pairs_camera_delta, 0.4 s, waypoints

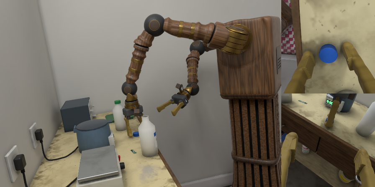R 131 88 1240, -72 53 -44, -57 -10 82, 100. L -22 180 1152, 14 97 19, -86 22 -47, 50. Camera 417, -13 -97 -19

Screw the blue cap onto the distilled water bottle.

R: position x=+0 y=+0 z=+0 | L: position x=+0 y=+3 z=+0 rotation rx=+0.1 ry=+0.0 rz=+0.1
